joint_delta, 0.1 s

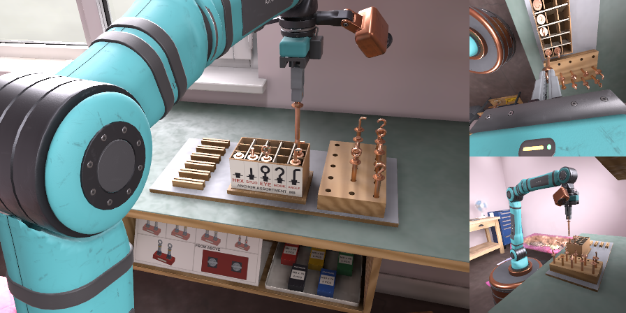R joints 15 6 84 0 90 80, 693 -177 269, 0 -1 -100, 100 -9 0, 5. Base. Camera -89 -241 613, 82 21 -53, 21 -98 -6

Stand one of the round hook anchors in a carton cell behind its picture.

R472496536504468528495 B500500500
